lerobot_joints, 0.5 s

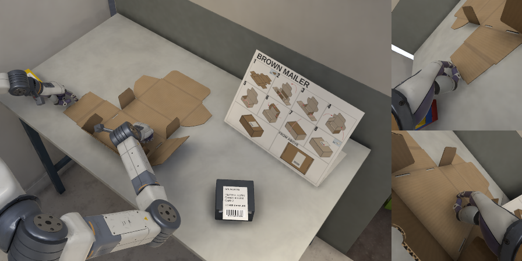R joints 47 15 -72 86 22 -63 50, 567 39 6, 1 3 -100, 94 35 2, 0, tips 32 78 94, 29 114 120, 6 40 64, -10 38 59, -22 38 54. L joints 24 71 -50 99 49 -35 29, 510 400 7, 2 0 -100, -99 15 -2, 0, tips 32 -78 94, 24 -109 122, 5 -40 64, -10 -38 59, -22 -37 55. Torso joints 727. Base. Camera -1 -675 1219, 48 38 -79, 62 -78 0
{"right_j1.pos": 47.5, "right_j2.pos": 15.4, "right_j3.pos": -72.0, "right_j4.pos": 85.7, "right_j5.pos": 22.1, "right_j6.pos": -62.7, "right_j7.pos": 49.9, "right_grip.pos": 0, "right_thumb_x.pos": 32.2, "right_thumb_y.pos": 77.8, "right_thumb_z.pos": 94.2, "right_index_x.pos": 29.1, "right_index_y.pos": 114.2, "right_index_z.pos": 119.8, "right_middle_x.pos": 5.7, "right_middle_y.pos": 40.1, "right_middle_z.pos": 63.9, "right_ring_x.pos": -9.5, "right_ring_y.pos": 37.7, "right_ring_z.pos": 58.6, "right_little_x.pos": -21.9, "right_little_y.pos": 37.8, "right_little_z.pos": 54.3, "left_j1.pos": 24.2, "left_j2.pos": 70.8, "left_j3.pos": -50.4, "left_j4.pos": 99.3, "left_j5.pos": 48.5, "left_j6.pos": -34.6, "left_j7.pos": 29.0, "left_grip.pos": 0, "left_thumb_x.pos": 32.4, "left_thumb_y.pos": -77.9, "left_thumb_z.pos": 94.2, "left_index_x.pos": 23.8, "left_index_y.pos": -109.2, "left_index_z.pos": 121.5, "left_middle_x.pos": 5.2, "left_middle_y.pos": -40.2, "left_middle_z.pos": 63.7, "left_ring_x.pos": -10.0, "left_ring_y.pos": -37.7, "left_ring_z.pos": 58.9, "left_little_x.pos": -22.1, "left_little_y.pos": -37.4, "left_little_z.pos": 54.8, "t1.pos": 727.1, "forward.pos": 0.0, "left.pos": 0.0, "turn_left.pos": 0.0}

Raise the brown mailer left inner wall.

{"right_j1.pos": 48.1, "right_j2.pos": 13.6, "right_j3.pos": -73.2, "right_j4.pos": 81.0, "right_j5.pos": 27.0, "right_j6.pos": -64.7, "right_j7.pos": 46.7, "right_grip.pos": 0, "right_thumb_x.pos": 33.1, "right_thumb_y.pos": 77.8, "right_thumb_z.pos": 94.1, "right_index_x.pos": 26.5, "right_index_y.pos": 78.5, "right_index_z.pos": 126.7, "right_middle_x.pos": 5.7, "right_middle_y.pos": 40.1, "right_middle_z.pos": 63.9, "right_ring_x.pos": -9.6, "right_ring_y.pos": 37.7, "right_ring_z.pos": 58.5, "right_little_x.pos": -21.5, "right_little_y.pos": 37.3, "right_little_z.pos": 55.1, "left_j1.pos": 25.7, "left_j2.pos": 71.8, "left_j3.pos": -51.6, "left_j4.pos": 96.6, "left_j5.pos": 63.6, "left_j6.pos": -30.5, "left_j7.pos": 19.1, "left_grip.pos": 0, "left_thumb_x.pos": 32.5, "left_thumb_y.pos": -77.8, "left_thumb_z.pos": 94.1, "left_index_x.pos": 31.2, "left_index_y.pos": -109.5, "left_index_z.pos": 121.4, "left_middle_x.pos": 5.2, "left_middle_y.pos": -39.9, "left_middle_z.pos": 63.7, "left_ring_x.pos": -10.0, "left_ring_y.pos": -37.3, "left_ring_z.pos": 59.3, "left_little_x.pos": -22.0, "left_little_y.pos": -37.4, "left_little_z.pos": 54.8, "t1.pos": 725.8, "forward.pos": 0.0, "left.pos": -0.1, "turn_left.pos": 0.0}
